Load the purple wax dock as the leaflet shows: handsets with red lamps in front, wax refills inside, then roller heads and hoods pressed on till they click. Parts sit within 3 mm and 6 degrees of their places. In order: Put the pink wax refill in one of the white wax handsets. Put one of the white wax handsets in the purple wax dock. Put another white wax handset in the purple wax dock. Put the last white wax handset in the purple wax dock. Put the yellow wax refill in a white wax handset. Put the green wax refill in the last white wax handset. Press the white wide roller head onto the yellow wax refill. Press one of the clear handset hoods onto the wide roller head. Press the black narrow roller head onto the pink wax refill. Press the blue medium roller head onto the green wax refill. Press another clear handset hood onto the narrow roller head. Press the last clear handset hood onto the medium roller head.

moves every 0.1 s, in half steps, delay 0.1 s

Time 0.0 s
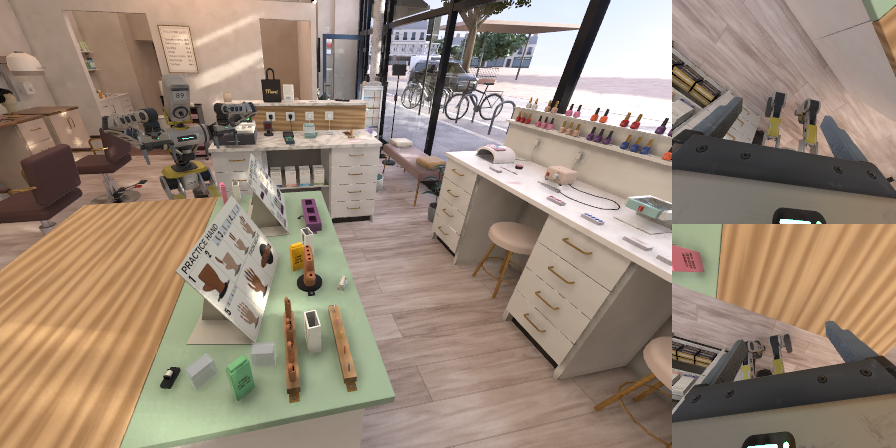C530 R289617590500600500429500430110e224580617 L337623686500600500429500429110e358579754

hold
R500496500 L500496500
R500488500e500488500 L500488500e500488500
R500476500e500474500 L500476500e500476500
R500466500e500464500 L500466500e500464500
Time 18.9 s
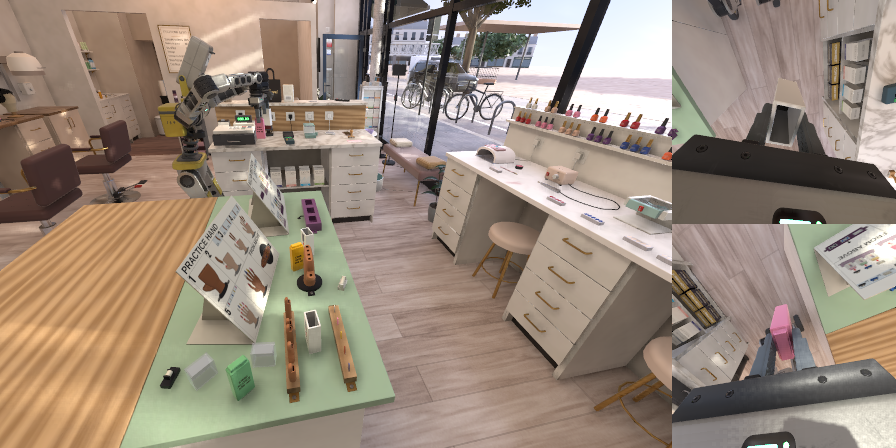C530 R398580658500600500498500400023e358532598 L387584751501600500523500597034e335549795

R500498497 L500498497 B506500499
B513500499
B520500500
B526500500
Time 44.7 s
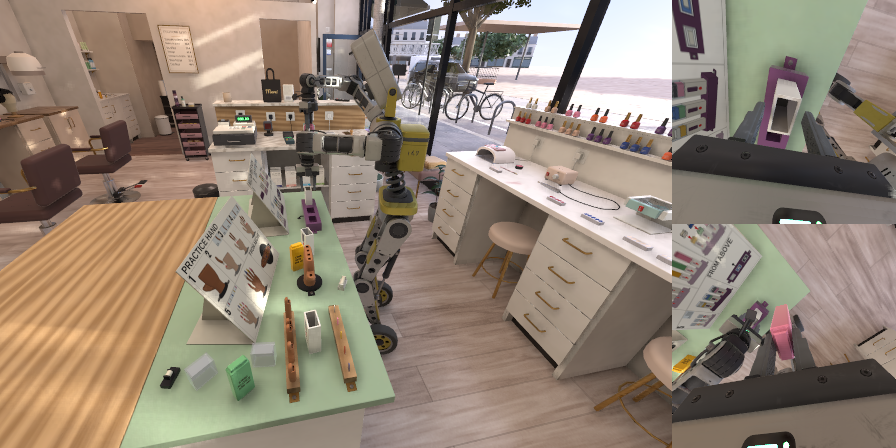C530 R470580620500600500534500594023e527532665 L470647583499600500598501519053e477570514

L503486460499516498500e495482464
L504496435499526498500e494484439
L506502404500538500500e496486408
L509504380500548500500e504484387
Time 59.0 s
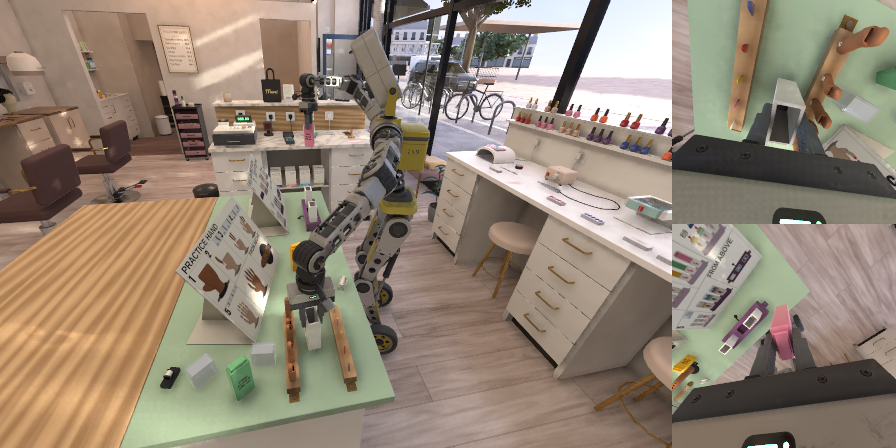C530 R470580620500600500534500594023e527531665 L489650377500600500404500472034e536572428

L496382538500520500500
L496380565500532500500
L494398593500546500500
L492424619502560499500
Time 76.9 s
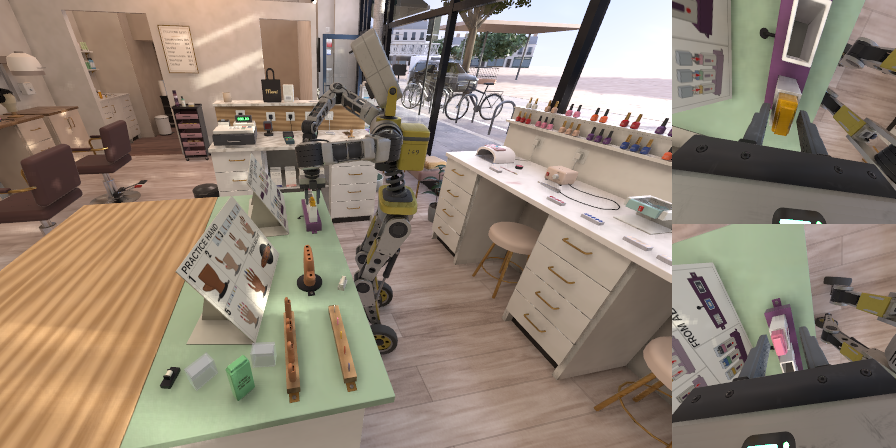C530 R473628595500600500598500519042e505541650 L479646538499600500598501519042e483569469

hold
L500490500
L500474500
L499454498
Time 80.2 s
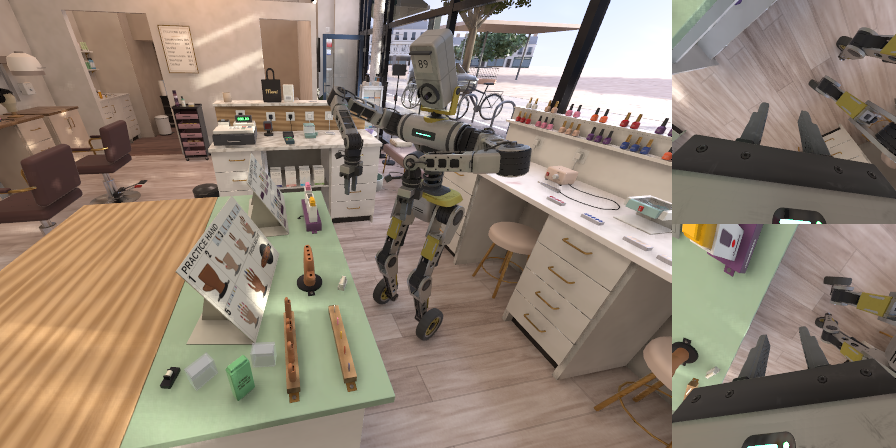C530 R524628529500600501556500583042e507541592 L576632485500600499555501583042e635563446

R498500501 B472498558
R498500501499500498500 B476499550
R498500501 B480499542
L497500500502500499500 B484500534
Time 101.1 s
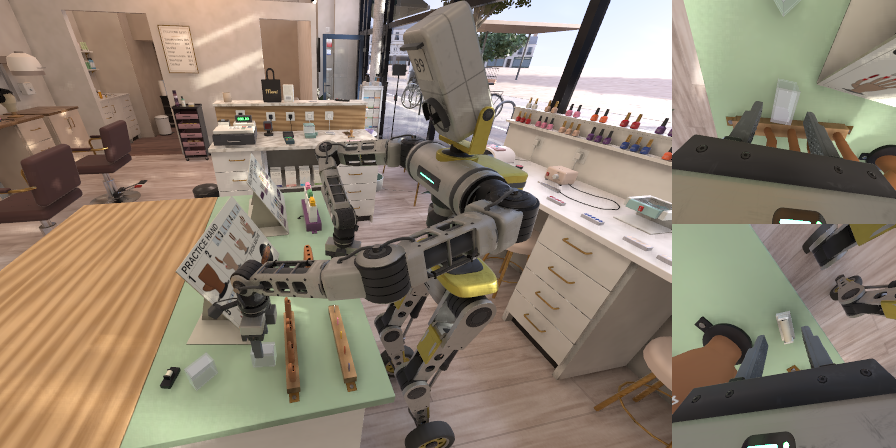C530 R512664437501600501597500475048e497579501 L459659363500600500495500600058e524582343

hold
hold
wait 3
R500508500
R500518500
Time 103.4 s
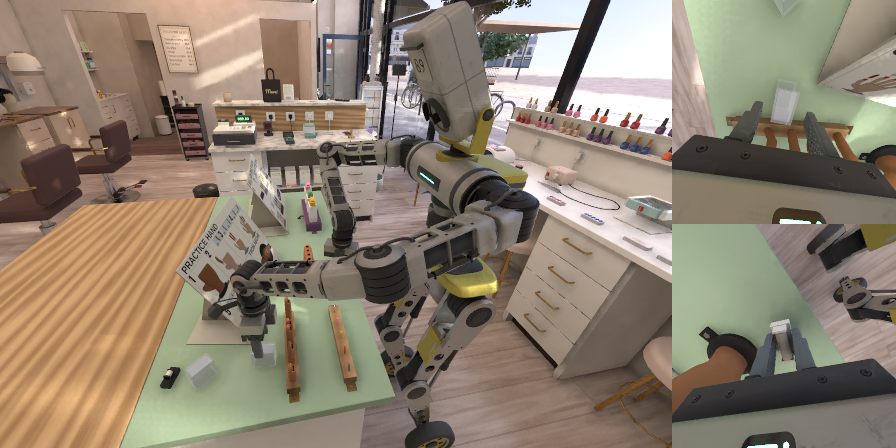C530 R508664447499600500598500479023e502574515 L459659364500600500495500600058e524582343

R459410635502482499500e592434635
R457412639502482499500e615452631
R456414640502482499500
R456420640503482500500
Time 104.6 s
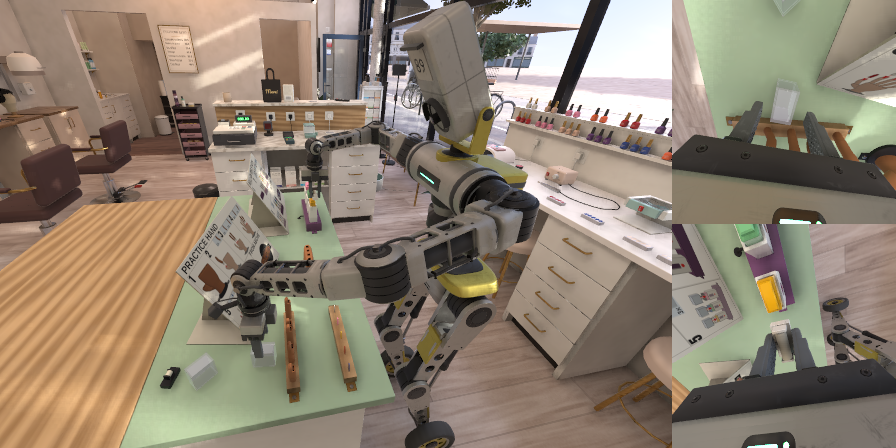C530 R481633532500600499599500516023e549570554 L459659364500600500495500600058e524582343

R486514536503496500500
R493510514
R498506504
hold
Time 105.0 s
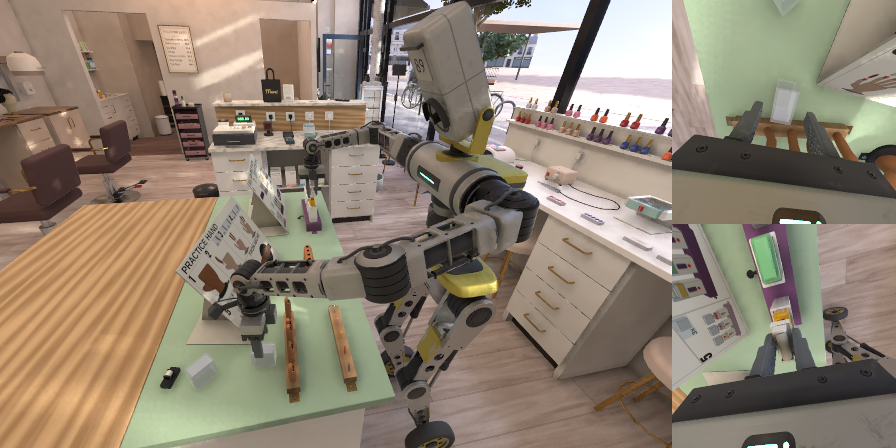C530 R479635538500600500598500519023e548570554 L459659364500600500495500600058e524582343

hold
hold
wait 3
R500506497
R500512497
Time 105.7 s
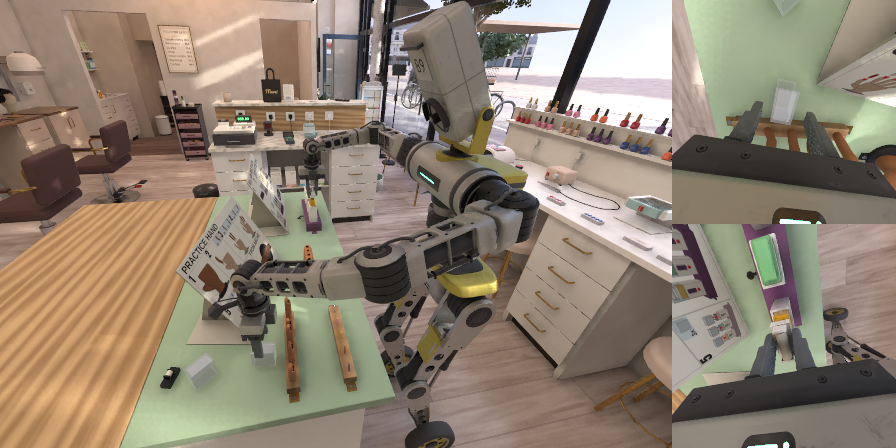C530 R479636538500600500598500519023e549570554 L459659364500600500495500600058e524582343

R500514497
R500512500
R500512500
R500514500
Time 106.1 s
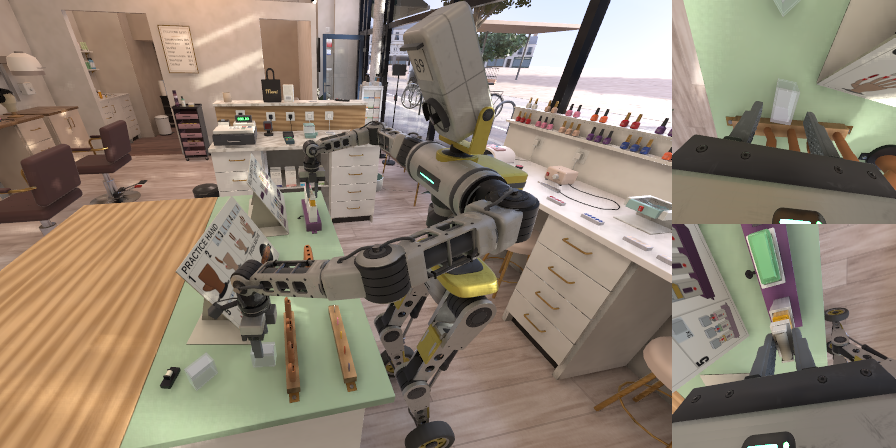C530 R479638538500600500598500519023e548570554 L459659364500600500495500600058e524582343

R500514500
R500518500
R501526502
R503534500
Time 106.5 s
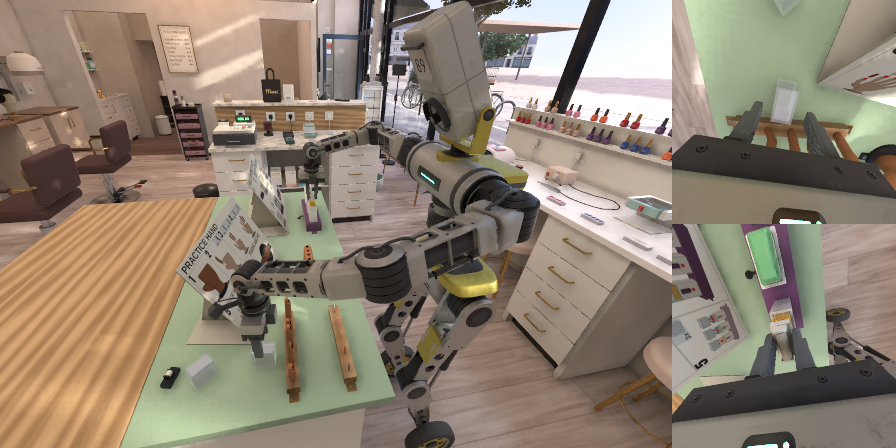C530 R478640538499600501598501519023e547570554 L459659363500600500495500600058e524582343

R503532500
hold
hold
R503512500
R503500500
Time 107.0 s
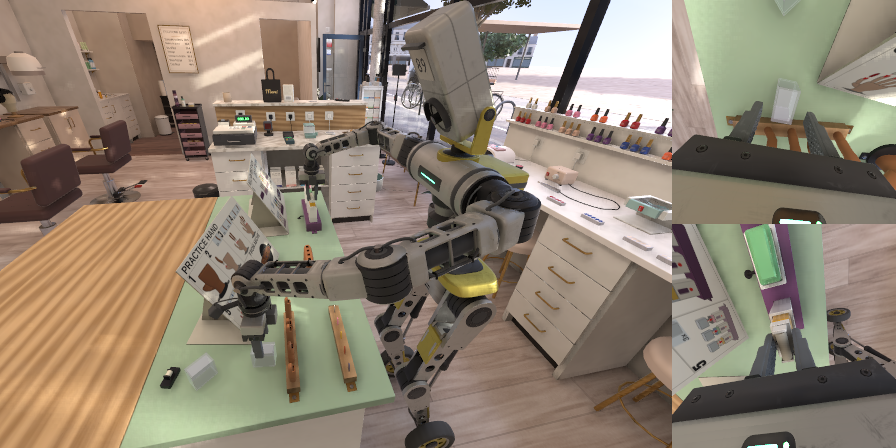C530 R478641538499600500598501519023e547570553 L459659363500600500495500600058e524582343

R501492502
R500488500
hold
R500496500
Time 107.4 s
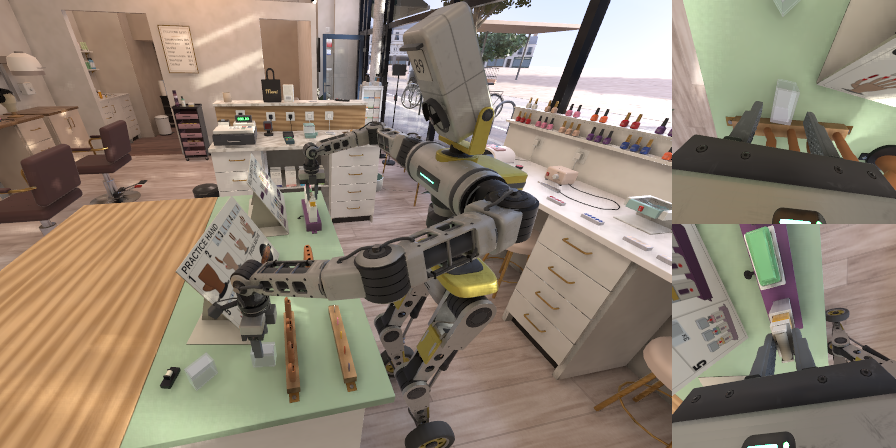C530 R479640538500600500598500519023e548570554 L459659364500600500495500600058e524582343

hold
hold
hold
R500506500 L500510500500498500500
R500512500500500500519 L500520500
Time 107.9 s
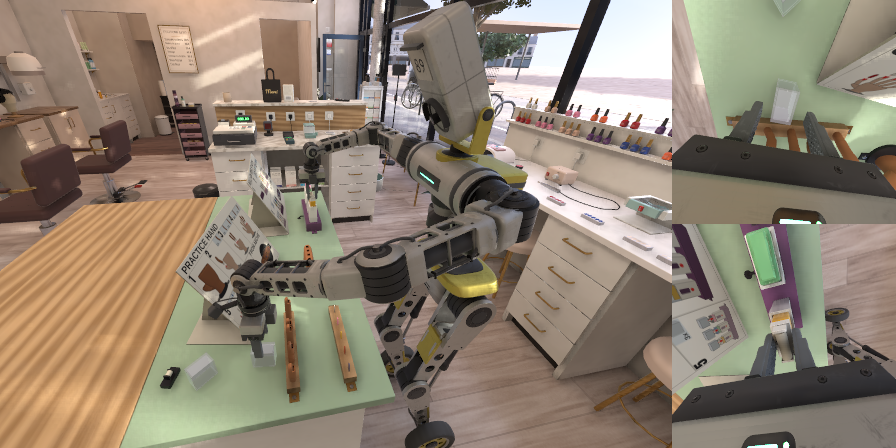C530 R479640538500600500598500519023e548570554 L459659364500600500495500600058e524582343

L500532503500498500500
L498540501
L500540500
L500532500
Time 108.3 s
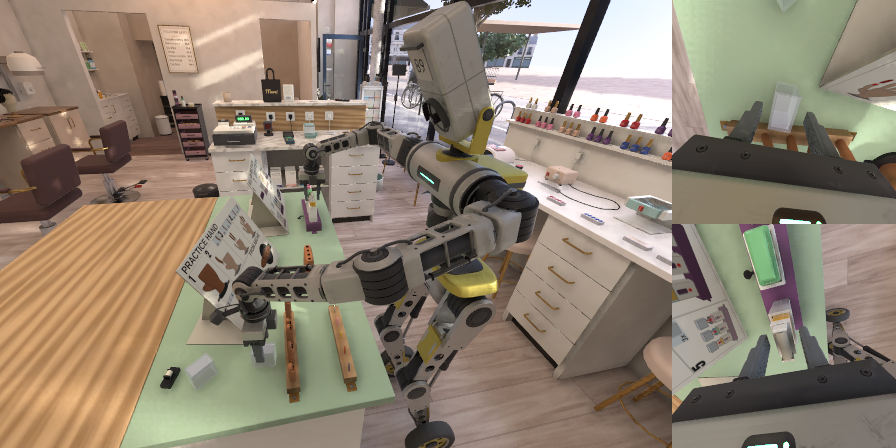C530 R479641538500600500598500519042e547570554 L459666364500600500493500600058e524587346

L500522500
L500514500500498500460
R500490500 L500506500500500500460
R500476500 L500502500500500500460
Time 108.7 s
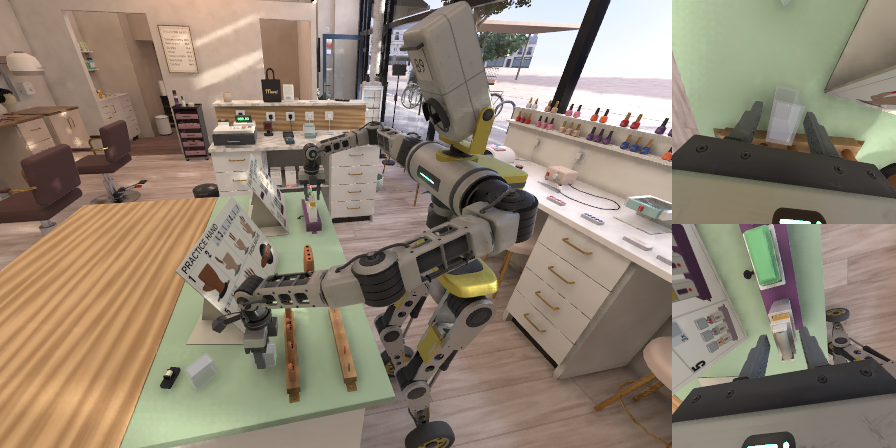C530 R479641538500600500598500519042e547570554 L459670364500600500493500600058e524589348

R500460500 L500500500498500501467
R502452499
R502462487 L500500500500500500500
R506480471 L500496500
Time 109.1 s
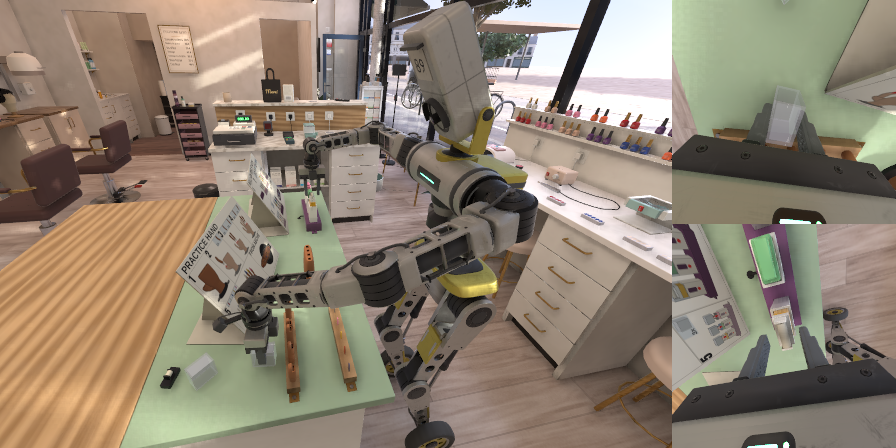C530 R479634538499600500598500519042e549570554 L459670364500600500493500600033e524589348

R511492443 L500482500e499482493
R517500413 L499458498
R523506387 L500424500
R527512373 L503394500
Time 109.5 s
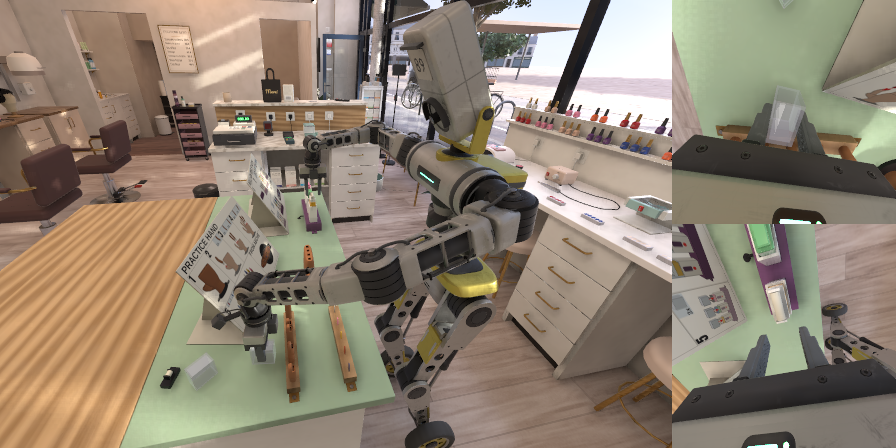C530 R482631523500600501598500519042e546569553 L459664364500600500493500600033e524583344

R525512380e452484481 L510378502e510428457
R521512396e450482480 L525382504e517428456
R513508427e460486482 L557408511e532440445
R511508455 L584440517e544452435
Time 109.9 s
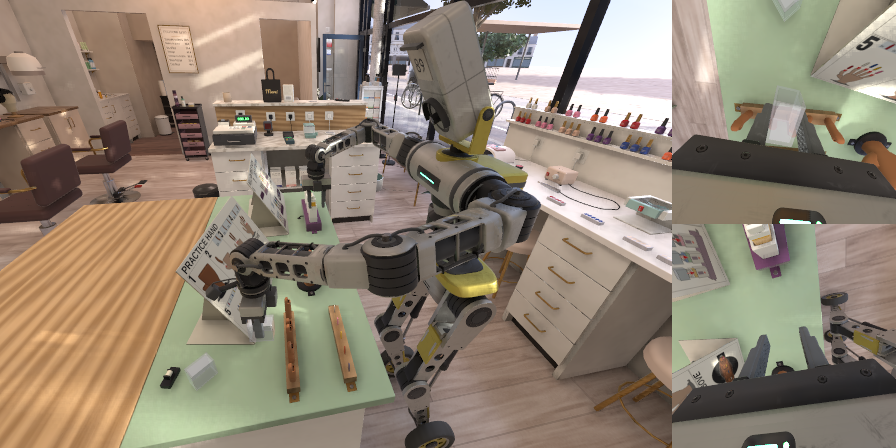C530 R487634499500600501598500519042e536566549 L462640365499600500493500600033e528569333

R504504480 L601472521
L604492521
R500500500 L581502517
L549502510
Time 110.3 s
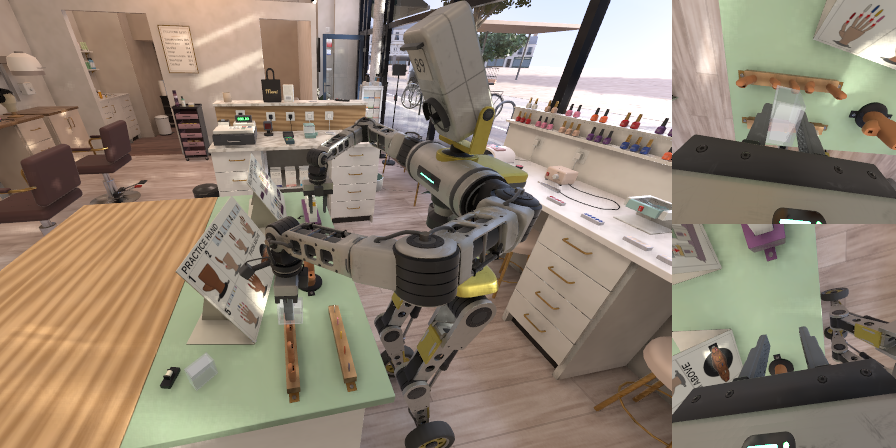C530 R487634496500600500598500519042e535565548 L480634368499600500493500600033e536564324

L522502504
L507502502
hold
hold
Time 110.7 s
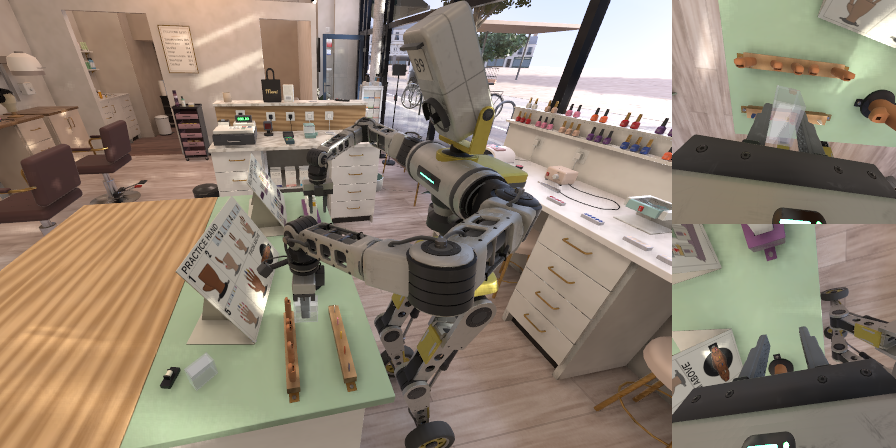C530 R488634496500600500598500519042e535565548 L487634369500600500493500600033e538564321

B499500501
B495500507
R500500500 B487500519
B476499533
R502498499 L504498499 B466499546
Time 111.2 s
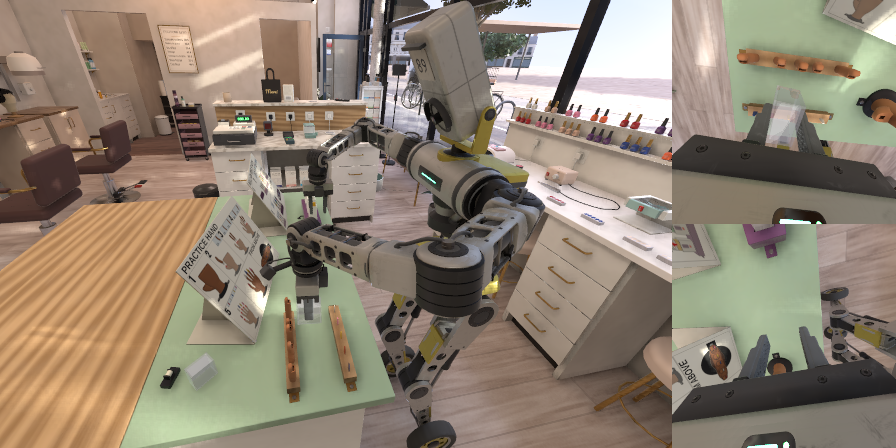C530 R488635492500600500597500522042e534565546 L492635366500600500489500599033e549564319

R502498499500498500500 L504498499 B458498556
B452497565
R502500499 L502500499 B448496571
B446496575
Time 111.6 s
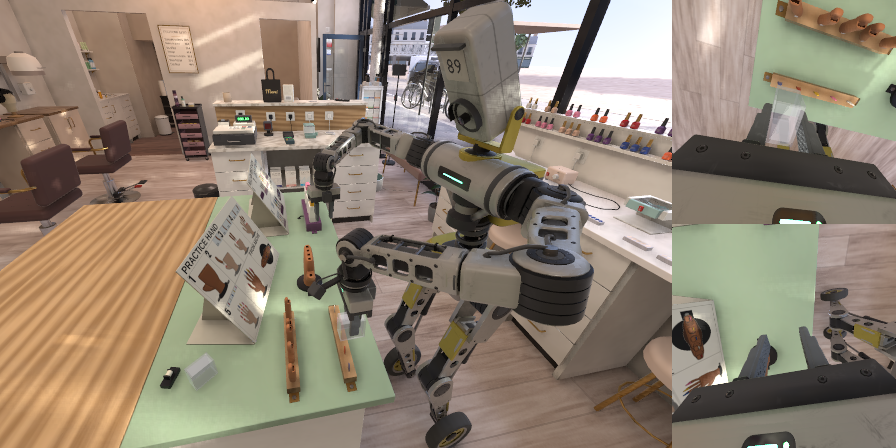C530 R497634478500600500592500540042e532565539 L523634355500600500472500596033e590564319

R500500500 B445496576
B446497575
B449497571
B454497564
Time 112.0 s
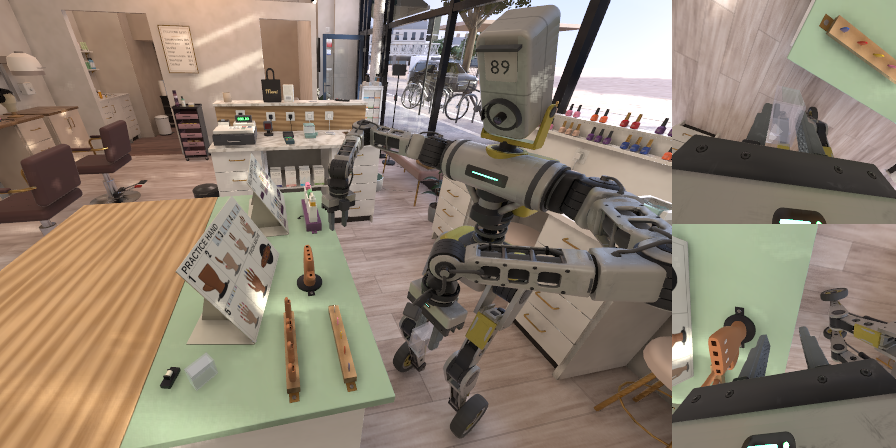C530 R511634463500600500581500559042e531565530 L564634349500600500451500587033e637564328

B460497554
B469498543
B478499531
R498502501 L497500500 B488500518
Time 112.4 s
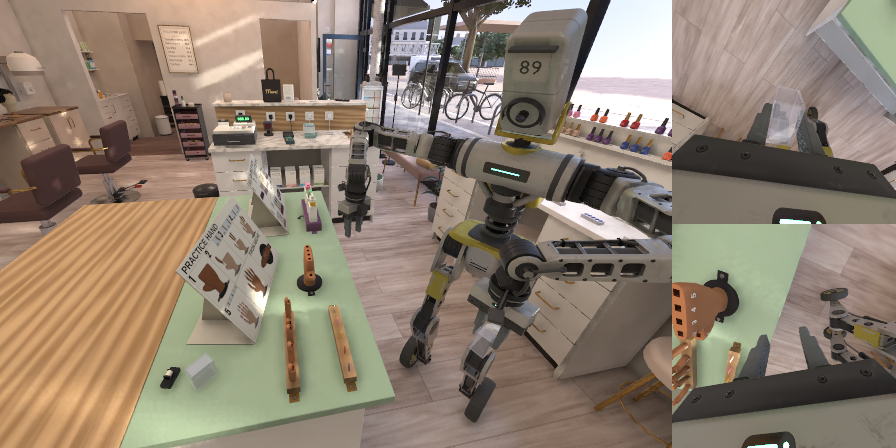C530 R521634456500600500572500570042e532565525 L590634350500600500440500580033e660564337

B498501507
L496500501 B508501507
B517500516
R499500498 B525500528
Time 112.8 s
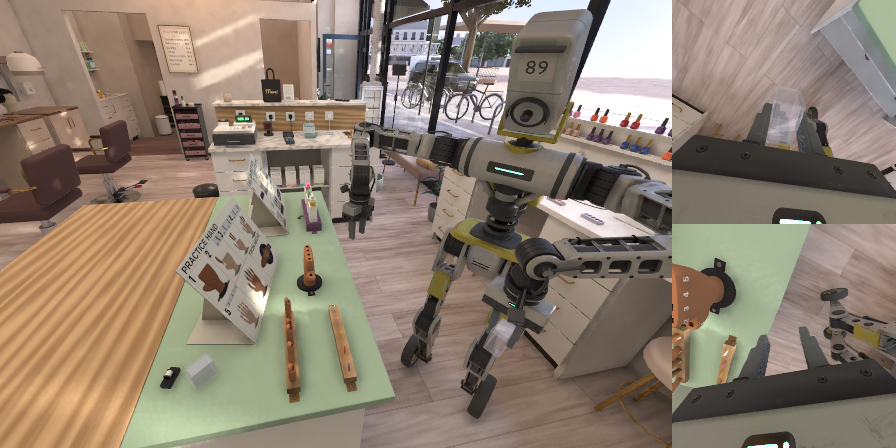C530 R523634453500600500569500573042e531565523 L596634350500600500437500577033e665564339

R500500497 L500502497 B534501538
B542502546
R499500496 L502502496 B549503553
B555503560
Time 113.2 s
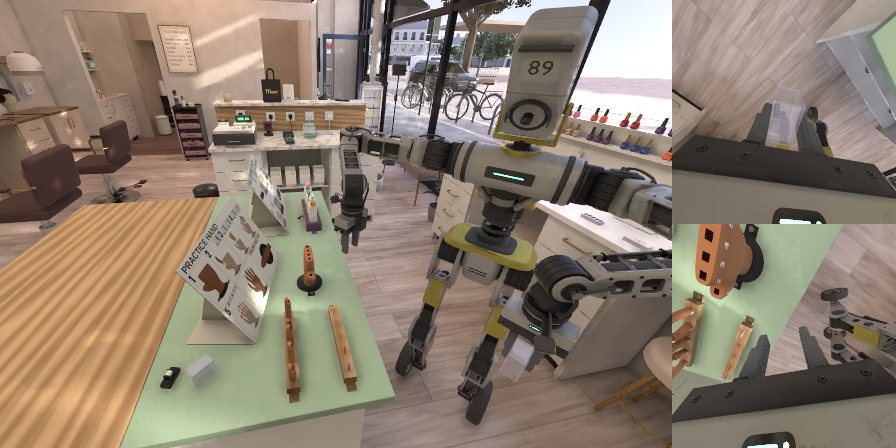C530 R514634425500600500559500581042e511565490 L599634331500600500427500569033e671564328

B561504566
B565504571
B568505574
R502500499 B570505576
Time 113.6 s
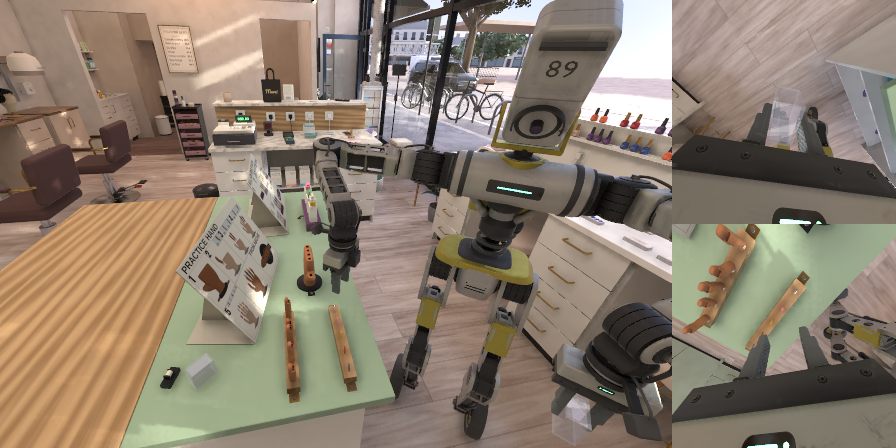C530 R508634384500600500544500590042e495565454 L608634307500600500417500555033e678564318

B571505577
R502500499 B570505576
B568505574
B565504571
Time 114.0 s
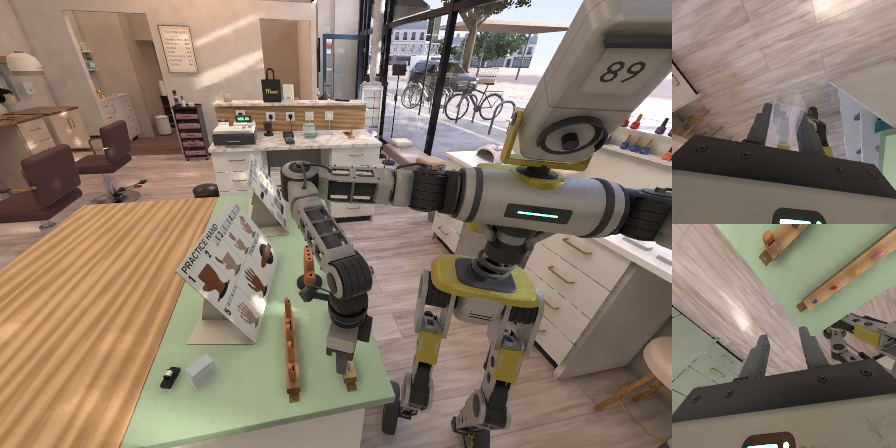C530 R512634324500600500520500598042e481565381 L628634275500600500405500532033e695564302

B562504567
B556503561
B550503554
B543502547
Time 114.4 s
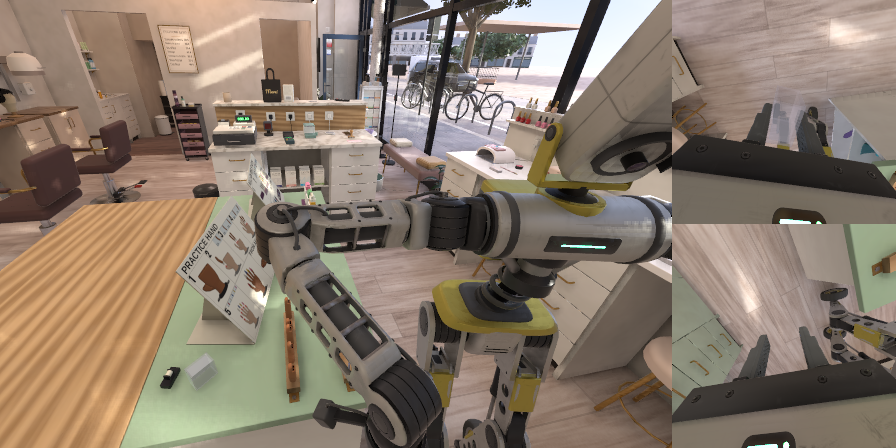C530 R525634280500600500501500600042e484565332 L648635254500600500401500513033e708564294

B535501539
R498500501 B526500529
B518500519
R498498504 L497498503 B509500509
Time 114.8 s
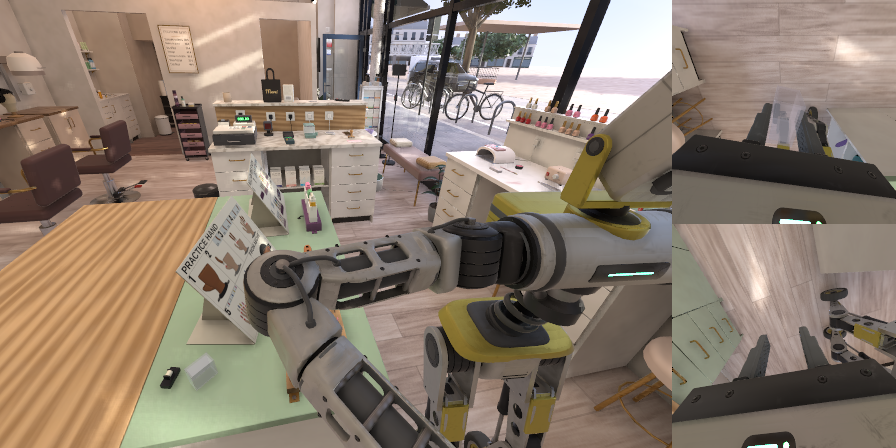C530 R535634259500600500491500600042e487565311 L660635245500600500400500503033e714564292

R498500504
hold
R498500501
hold
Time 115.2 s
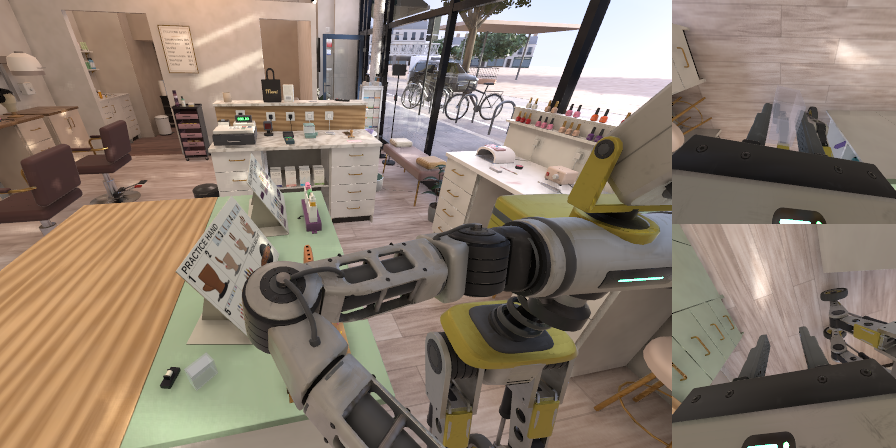C530 R536634256500600500490500599042e488565308 L662634245500600500400500502033e715564291

hold
hold
hold
B501500497
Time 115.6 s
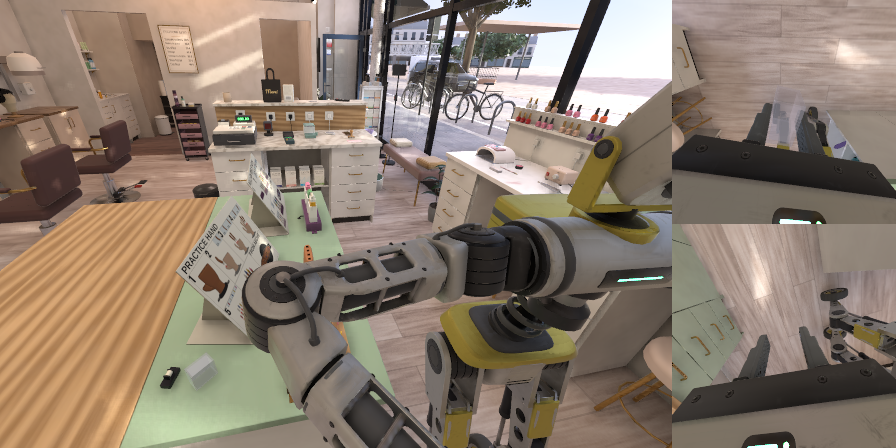C530 R536634256500600500490500599042e488565308 L662634244500600500400500502033e715564291

B505500491
B511500482
B516500473
R499502498 B521499465
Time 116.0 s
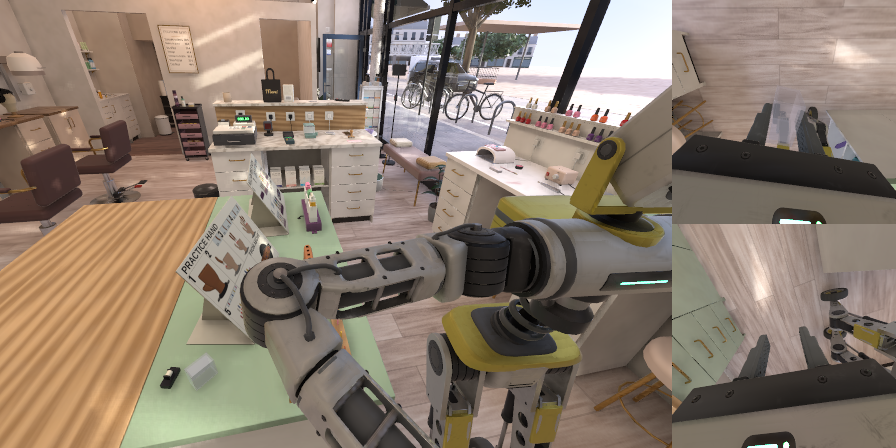C530 R532634256500600500494500600042e486565310 L657634238500600500400500507033e712564282

L497500500 B525499457
B530499449
R498500501 B533498442
B537498437
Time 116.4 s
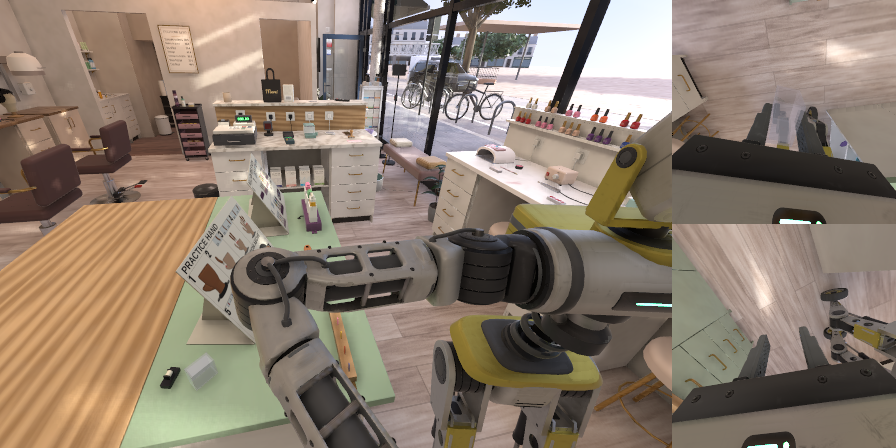C530 R521634256500600500507500600042e483565315 L642634223500600500402500519033e705564263

L499500498 B540497432
L499500498 B543497427
B545497422
B547497419
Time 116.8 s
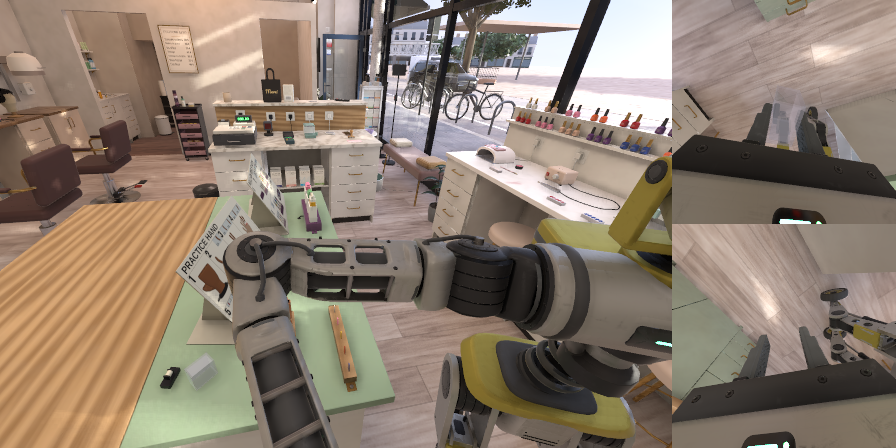C530 R502634260500600500527500596042e478565324 L614634202500600500408500539033e684565229

B548496418
B548496417
R498502501 B548496417
B548496417
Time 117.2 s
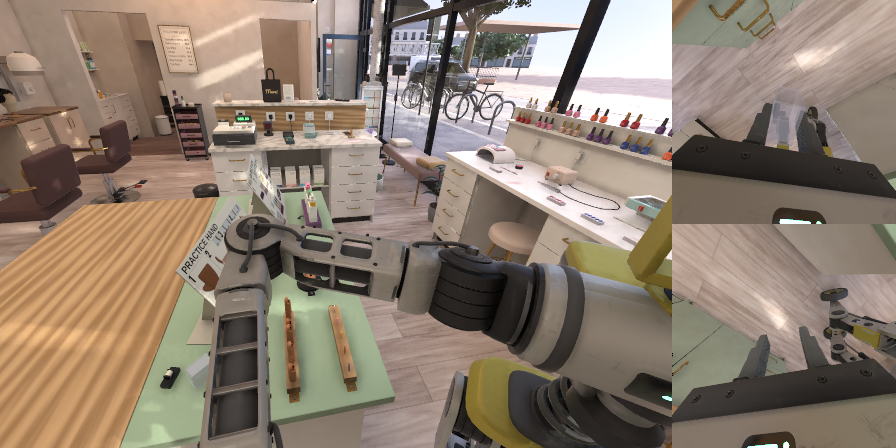C530 R482634269500600500550500587042e474565337 L576634185500600500420500560033e652565195

B547497419
B545497422
B543497425
B541497429
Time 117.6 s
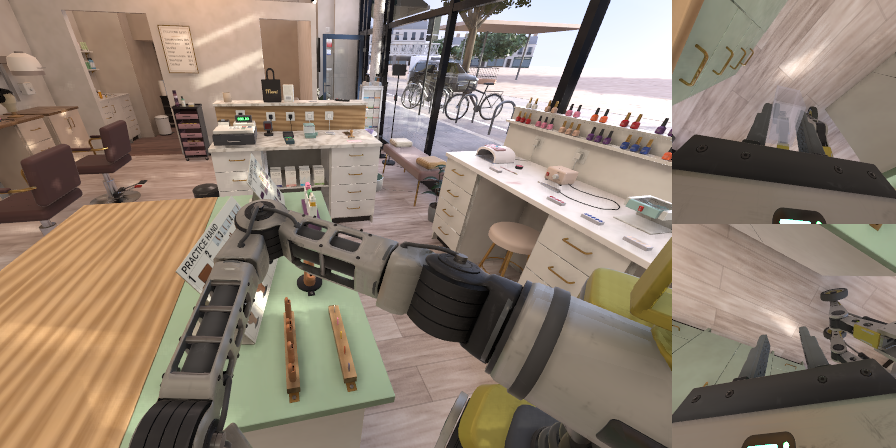C530 R465634282500600500569500572042e474565351 L537634178500600500437500578033e612565170

B538498435
B535498441
R502498499 B531498447
B526499454
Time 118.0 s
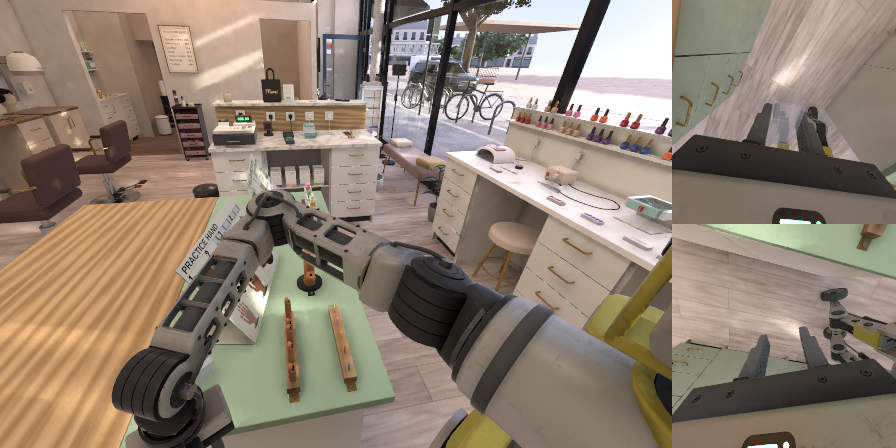C530 R454634295500600500582500558042e476565361 L505634179500600500453500588033e575565157

B522500462
B517500470
R499500498 L502500499 B512500479
B507500488
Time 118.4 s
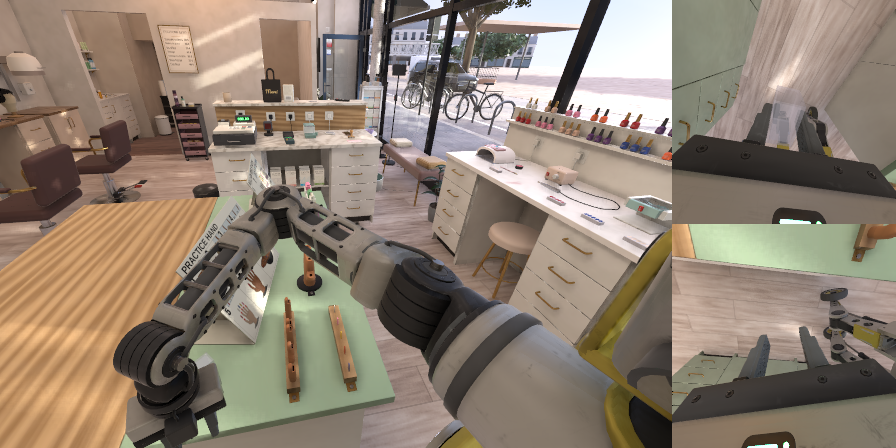C530 R449634303500600500587500549042e478565367 L488635183500600500462500593033e553564152

R502500499 L504498499
hold
hold
hold
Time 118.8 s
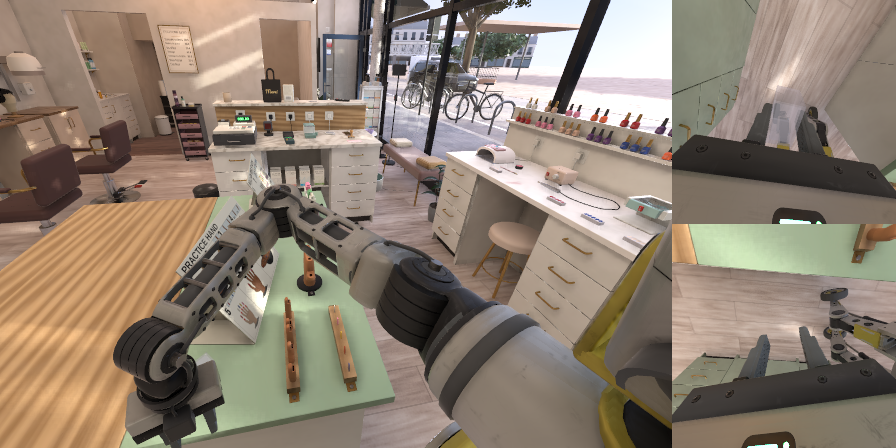C530 R449634303500600500588500548042e478565368 L486634183500600500463500593033e549564151

hold
R489500509500502500500
R479500521500506500500
R459500541500514500500
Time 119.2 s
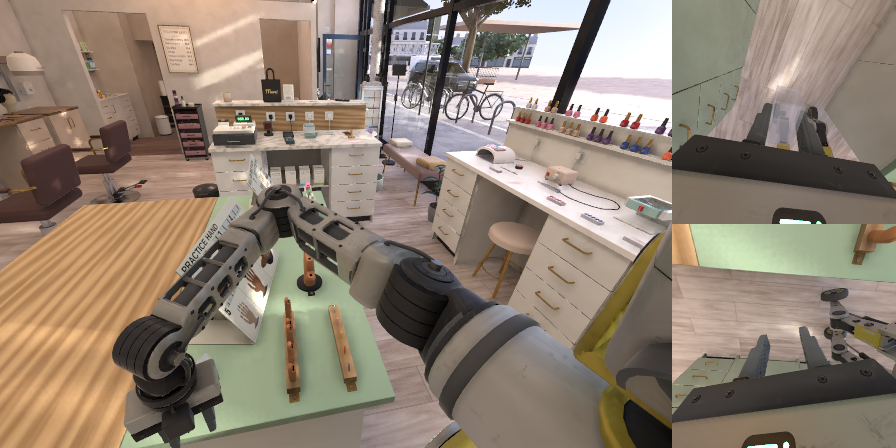C530 R447634305500600500588500547042e479565368 L486634183500600500463500593033e549564151

R439500561500520500500
R421500580500526500500
R409502593500530500500
R403514599500530500500
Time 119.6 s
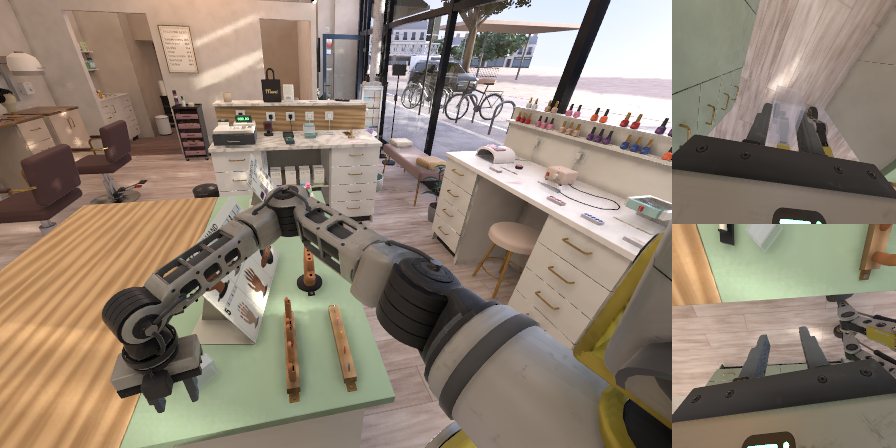C530 R431635321500600500596500529042e482567371 L486634183500600500464500593033e549564151

R402528597500530500500
R405548594501530502500e469498468
R411566589501528502500
R424582574501524502500
